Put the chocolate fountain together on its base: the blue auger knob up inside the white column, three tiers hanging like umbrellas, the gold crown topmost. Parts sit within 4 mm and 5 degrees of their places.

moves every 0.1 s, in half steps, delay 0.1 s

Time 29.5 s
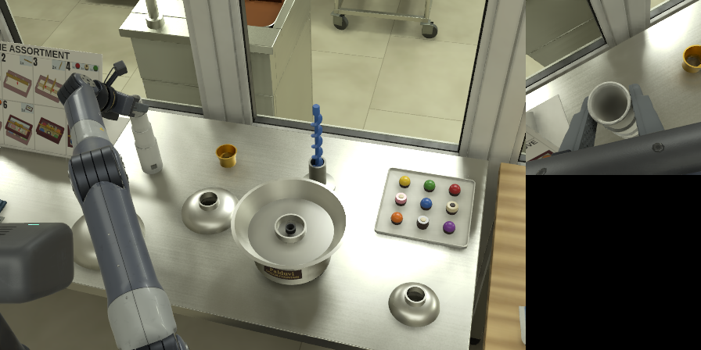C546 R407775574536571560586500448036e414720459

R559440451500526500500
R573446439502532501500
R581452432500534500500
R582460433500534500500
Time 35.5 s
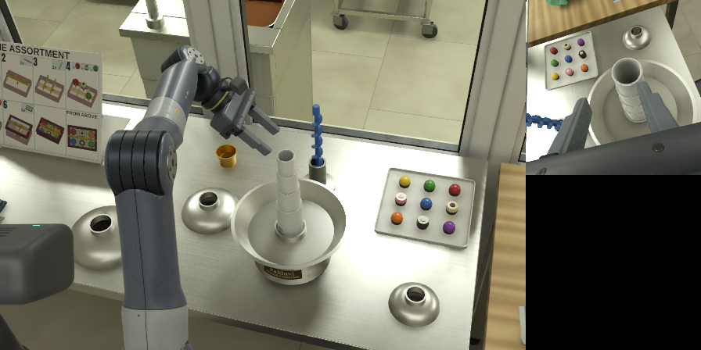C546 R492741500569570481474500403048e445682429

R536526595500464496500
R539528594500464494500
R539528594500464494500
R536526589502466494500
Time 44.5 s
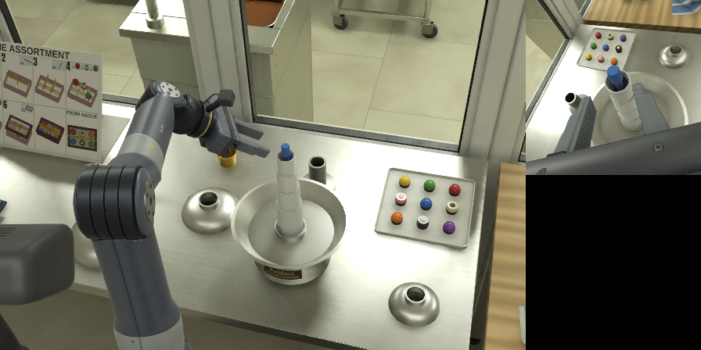C546 R486734490575564518523500403047e442670399

R410546512499494497534
R416556515500492496500
R416560515502492496500
R414560514501492498500
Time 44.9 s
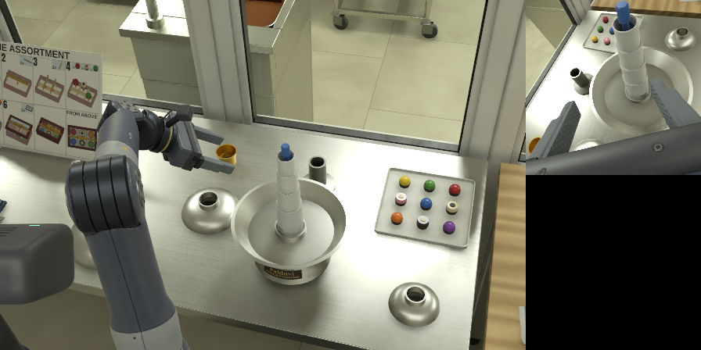C546 R466744492576561522528500404083e438672403

R415558516501492498500
R415558516502492496500
R416558515502492496500
R416558515501492498500
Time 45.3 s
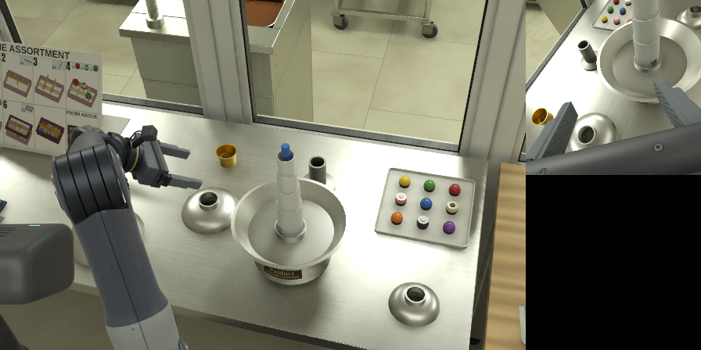C546 R447757496576559527533500406086e430675413

R416558515501492498500
R418556515502492496500
R418556515503490497500
R416558515503490499500
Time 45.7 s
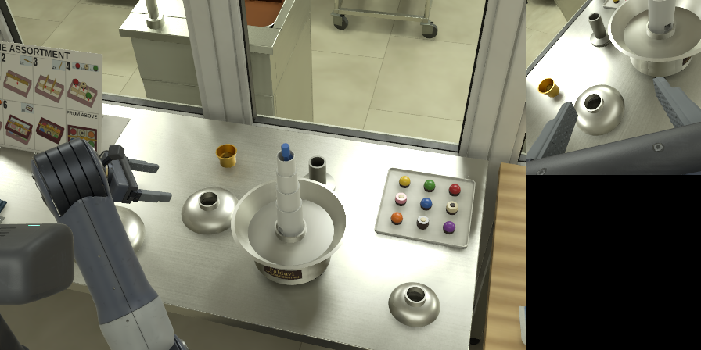C546 R429770500576556532539500408086e418682423

R416558515501492498500
R416558515501492498500
R418556514502492496500
R418554514502492496500
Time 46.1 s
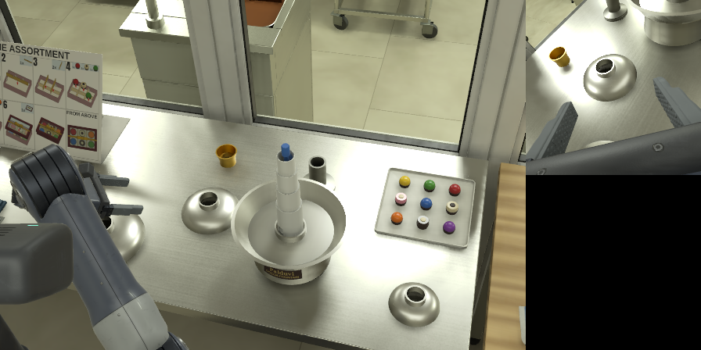C546 R410783503575554537545500411086e405692431

R416556515503492499500
R417556513503490499500
R421554513502490496500
R423552513502492496500
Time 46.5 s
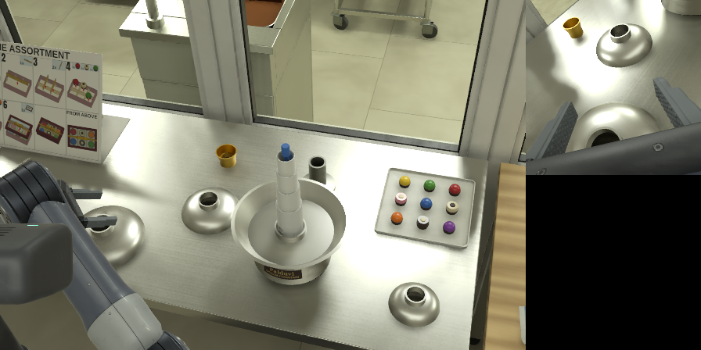C546 R391795506574552543550500414086e392705436

R440542509503494499500
R460528507
R481512503500498500500
R496504500500498500500
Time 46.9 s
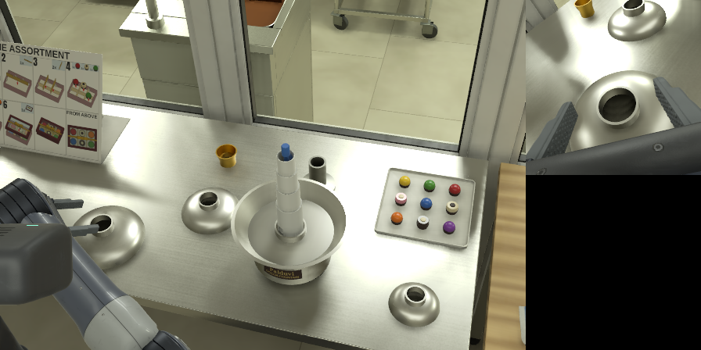C546 R379803509573550546553500415086e383717438

hold
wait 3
R504498500
hold
R504498500
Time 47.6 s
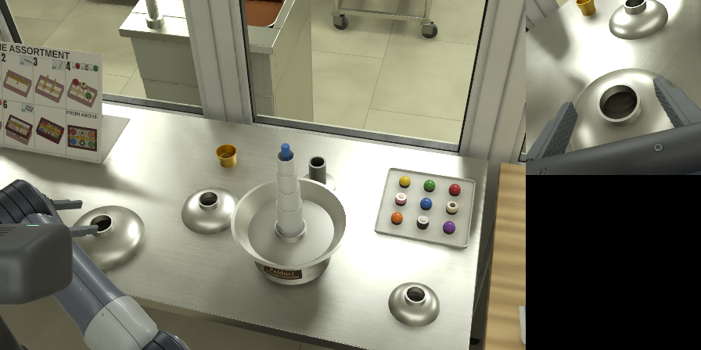C546 R379804509573550547554500416086e382718438

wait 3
R509512504
R518526510
R522538514
R524540516500500500485
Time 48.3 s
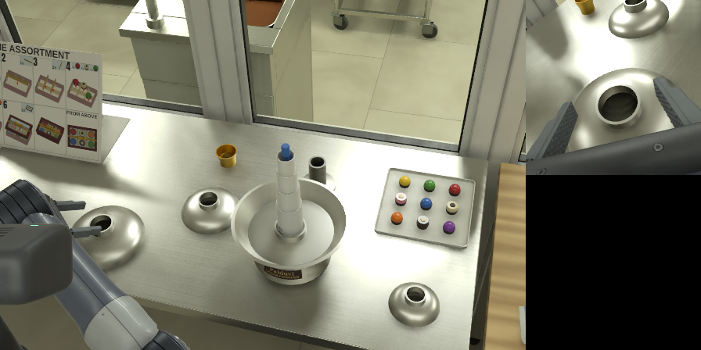C546 R381807510573550546554500416086e382720439

R521534513
R516526509
R509514504
hold
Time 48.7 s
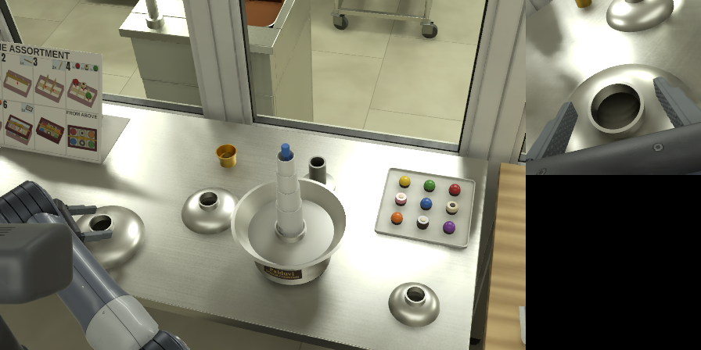C546 R385814513573550546554500416086e383724443

hold
R501498498500500500473
hold
R503498499
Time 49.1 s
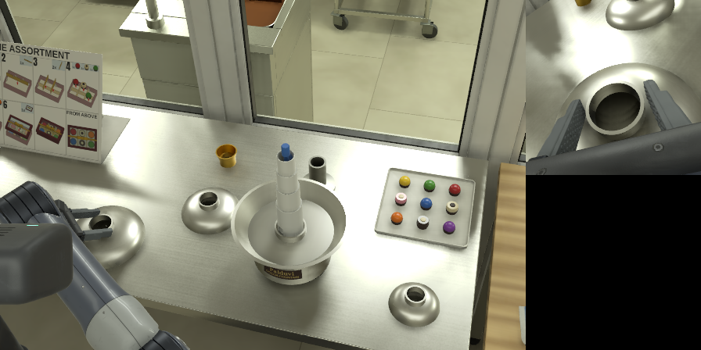C546 R385815513573550546554500416062e383725443

hold
hold
hold
R504470500
R512440498
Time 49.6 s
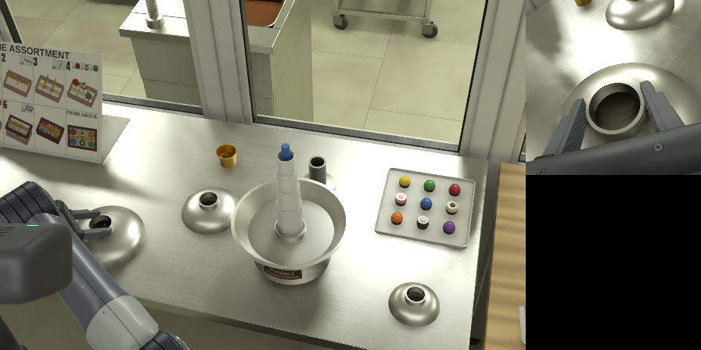C546 R385815513573550546554499416059e383725443

R533420494499502502500
R556414491500504500500
R571412491
R576414489500504500500
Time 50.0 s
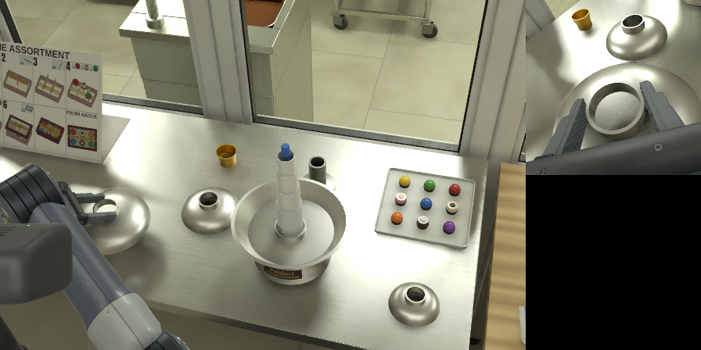C546 R393797512574550545553500415059e389711440

R579416487
R579416487500506500500
R579418487501506498500
R578418489
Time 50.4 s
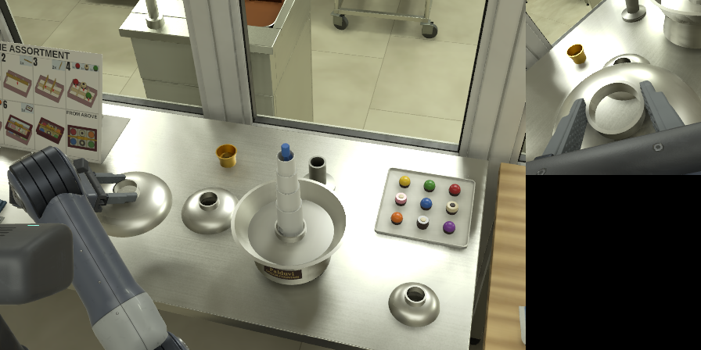C546 R410779509575551543550500413059e403695433

R576418489500504500500
R577416487500506500500
R577418487500506500500
R579418487503504499500
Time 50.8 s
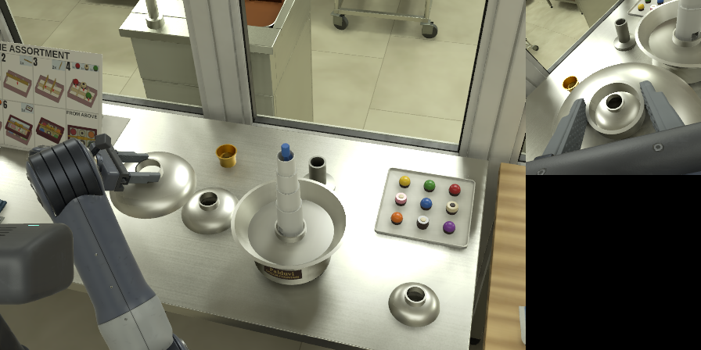C546 R427762507576551541547500412059e416683425

R579416487503504499500
R577416487500506500500
R577416487500506500500
R579416487501506498500
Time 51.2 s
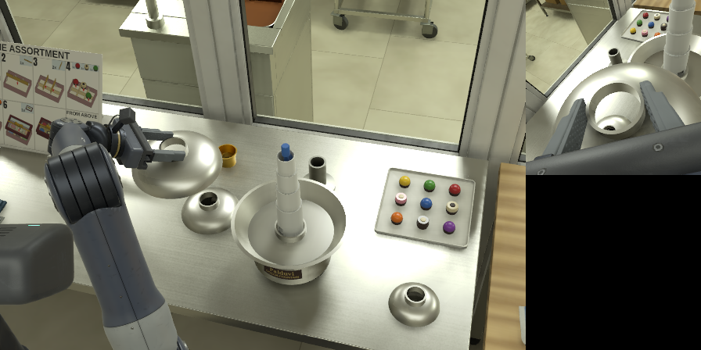C546 R444744504577551538544500410059e427676414

R580418486501506498500
R582424486500508500500
R587430484500508500500
R592438482501510498500
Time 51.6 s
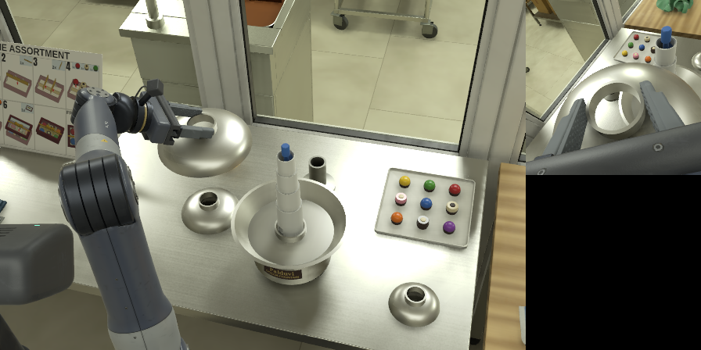C546 R462727501579551534539500408059e435672404

R597450480501512498500
R602466478500514500500
R607486473500516500500
R605506472501516498500
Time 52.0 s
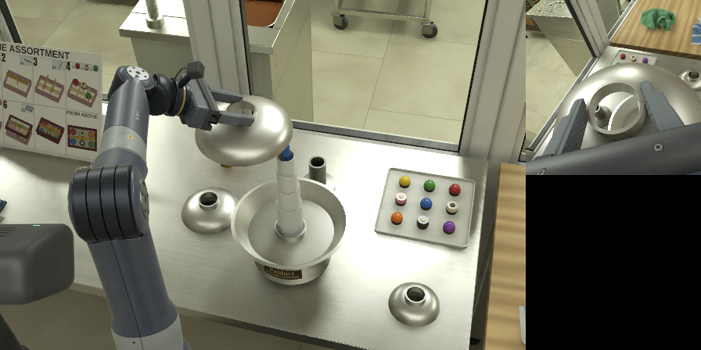C546 R484718496582551526530500405059e440670399

R584530476501514498500
R562550482500510500500
R534562491500506500500
R514568493
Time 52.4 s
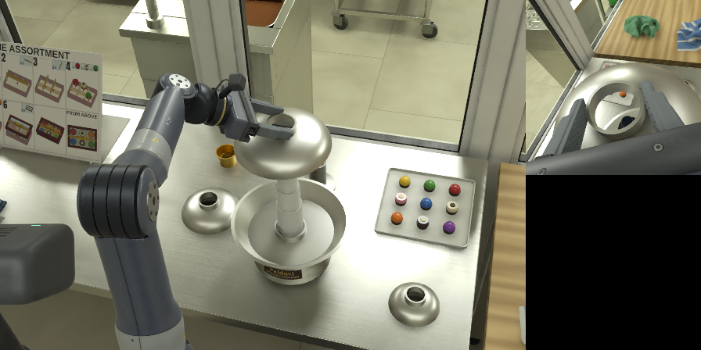C546 R501726492584550519522500402059e443671400

R502562496
R499552497
R498528499
hold
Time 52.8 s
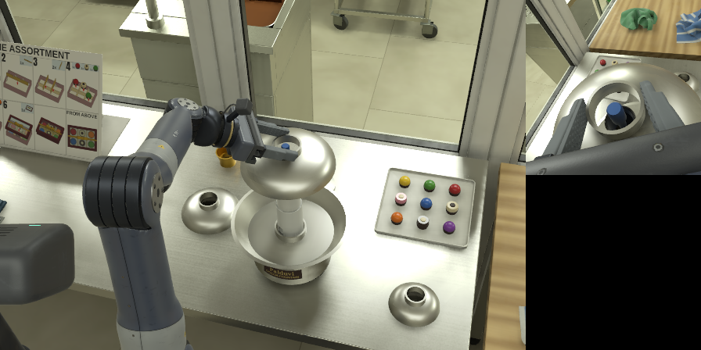C546 R502738491585550518521500402059e444672404

hold
R501498498
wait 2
R498498499
R496500498
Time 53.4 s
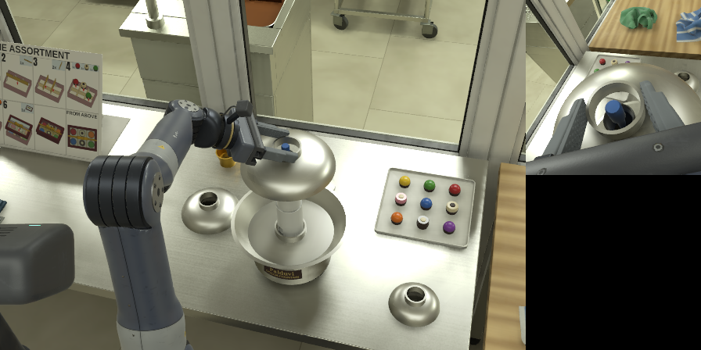C546 R502738491584550518521500402059e444672405

hold
hold
hold
R500518500
R497540501
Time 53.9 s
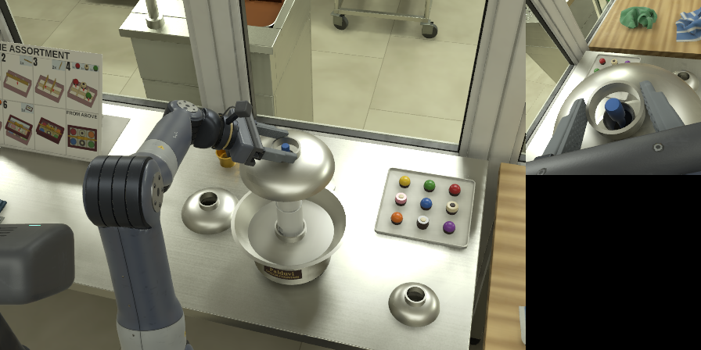C546 R501739491584550518521500402059e444672405

R497562501
R498574499
R501578498
R500572500
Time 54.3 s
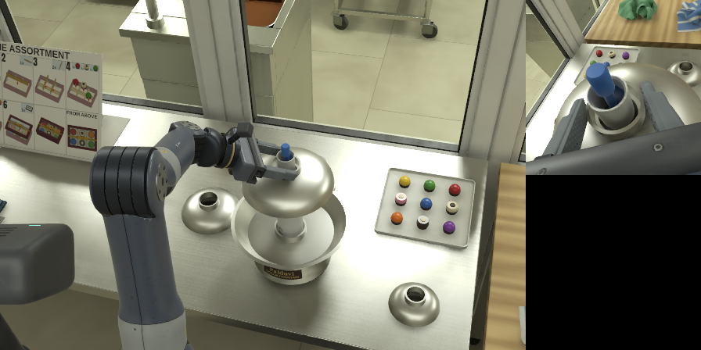C546 R501754491585550518521500402059e444674411

R499564497
R499554497
R499550497
R500548500
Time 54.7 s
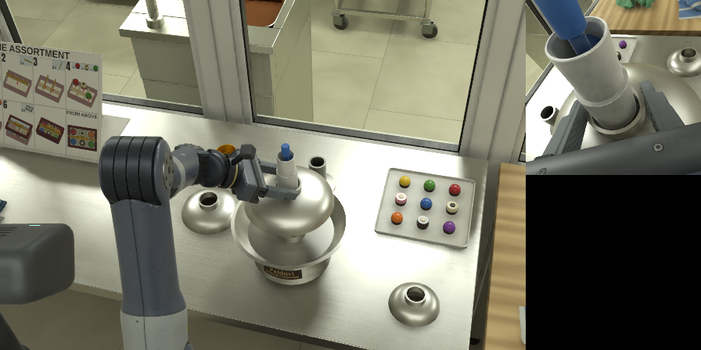C546 R501767491585550518521500402059e445677420

R500544500
R501538498
R499520497
R499506497500500500522
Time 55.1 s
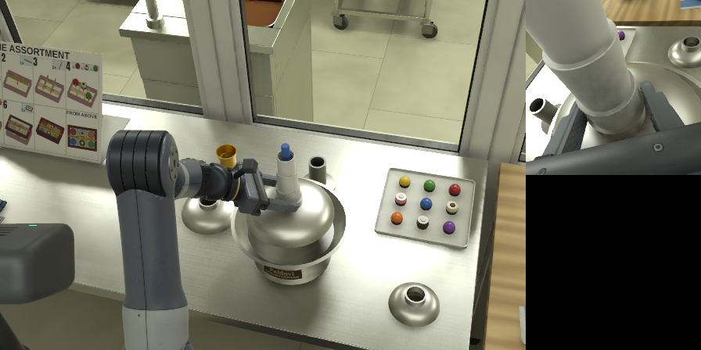C546 R501777491585550518521500402059e446681427

hold
hold
hold
hold
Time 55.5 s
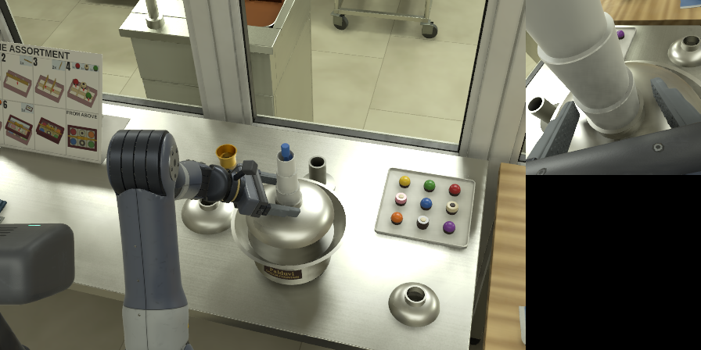C546 R501777491585550518521500402081e446681428

hold
R478486495
R454472491
R429464494500498500500
R410466503500494500497
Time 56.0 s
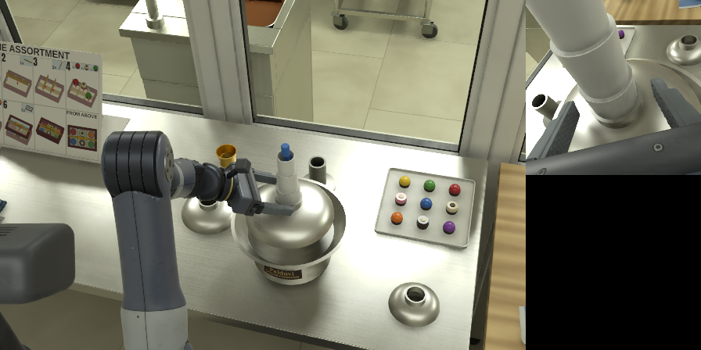C546 R496774491585550518521500402081e443680425

R407486526500488500500
R412508550500484500500
R417530563500478500500
R425544566500474500500
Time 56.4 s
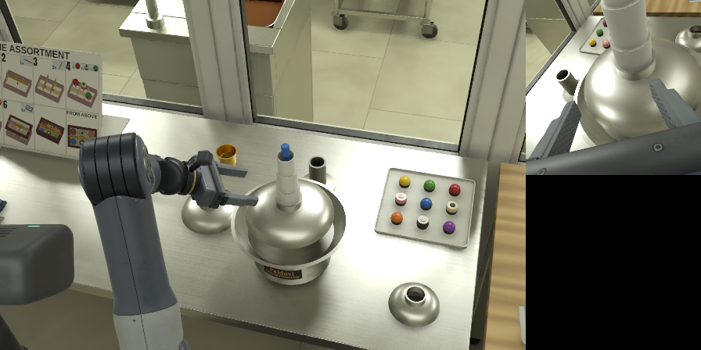C546 R476771496583550525529500404078e435679424

R430560564500472500500
R434568559502470501500
R437576556501468503500
R441578553499468502500
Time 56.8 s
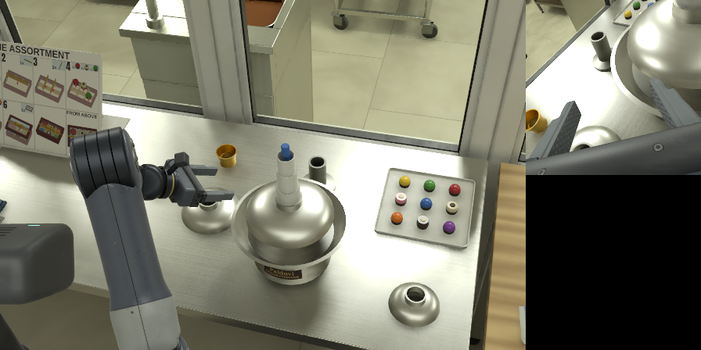C546 R461783510576550542548500412078e428687435

R446576551500470500500
R450574546502472501500
R463560537502478501500
R476542527500484500500
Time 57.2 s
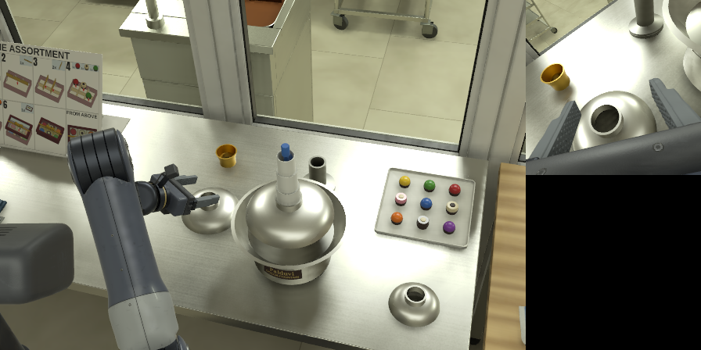C546 R448800522565550557566500425078e422698446

R488522512
hold
hold
hold
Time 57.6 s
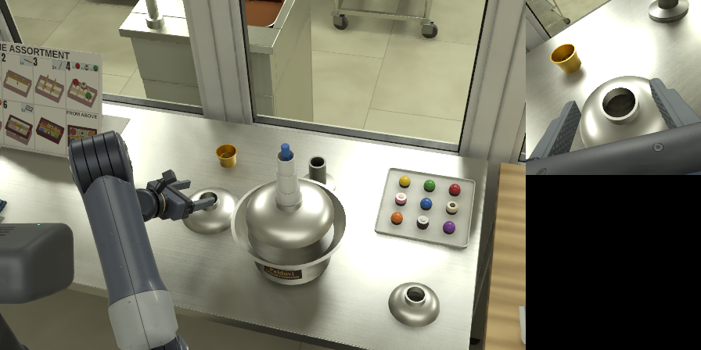C546 R445806525561550562571500430078e420702450

hold
hold
R503496499
hold
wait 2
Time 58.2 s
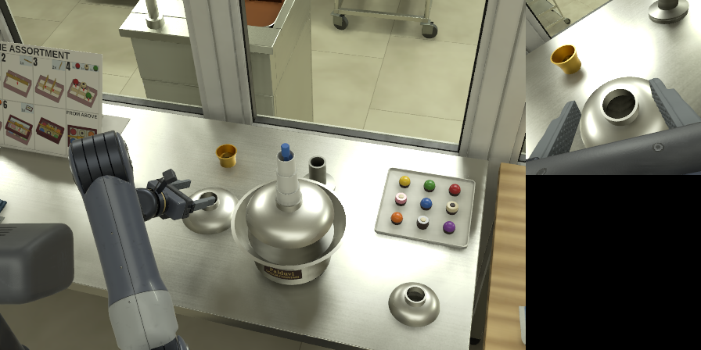C546 R445806525561550562571500430078e421702450

R507514505
R512530512
R516540518
R516542518500500500486
R515536515
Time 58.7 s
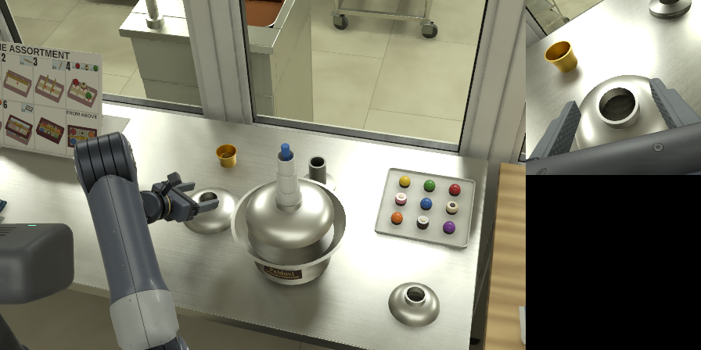C546 R447811528561550562571500430078e421707454

R512526512
R507512505
hold
R501498498
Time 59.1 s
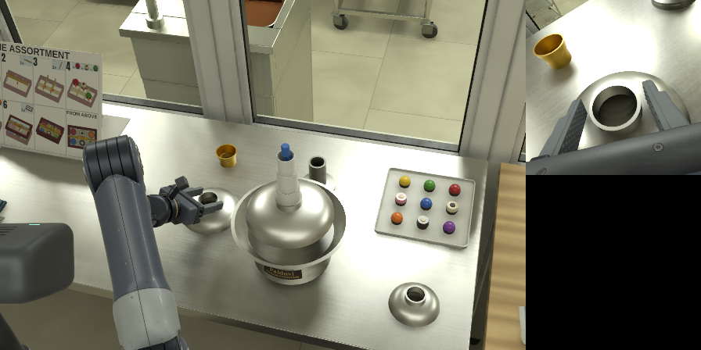C546 R450817531561550561571500430064e422712458

R501498498500500500478
hold
hold
hold
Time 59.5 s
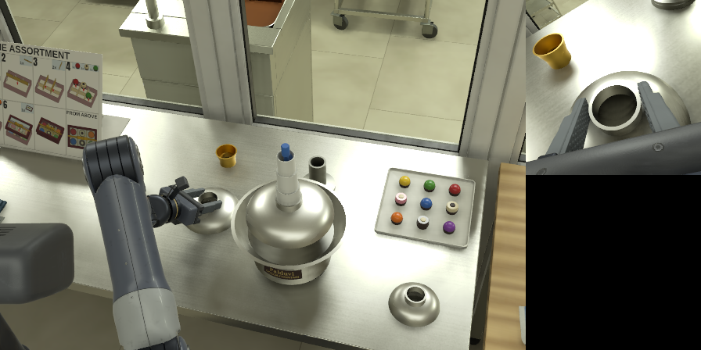C546 R450817531561550561571499430052e422712458

hold
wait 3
R501472498
R503444497
R508418492
